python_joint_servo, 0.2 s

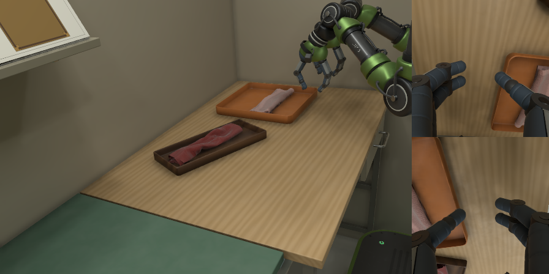R joints -14 -14 136 -12 -85 -164, 400 -167 154, -1 0 -100, -100 9 1, 40, tips 0 -29 145, 12 28 147, -12 28 146. L joints -40 -3 127 -24 -90 -148, 400 13 154, 0 0 -100, 100 -1 0, 39, tips 0 29 145, 12 -28 146, -12 -28 147. Torso joints 656. Base. Camera 33 1266 593, 49 -76 -42, -86 -50 -10
right.servo_j([-0.240, -0.237, 2.379, -0.211, -1.477, -2.864])
right.gripper.move(0.040)
right.move_thumb(0.000, -0.029, 0.145)
right.move_index(0.012, 0.028, 0.147)
right.move_middle(-0.012, 0.028, 0.146)
left.servo_j([-0.691, -0.059, 2.210, -0.416, -1.573, -2.581])
left.gripper.move(0.039)
left.move_thumb(0.000, 0.029, 0.145)
left.move_index(0.012, -0.028, 0.146)
left.move_middle(-0.012, -0.028, 0.147)
torso.move(0.656)
base.move(0.000, 0.000, 0.000)

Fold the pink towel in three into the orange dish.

finish()
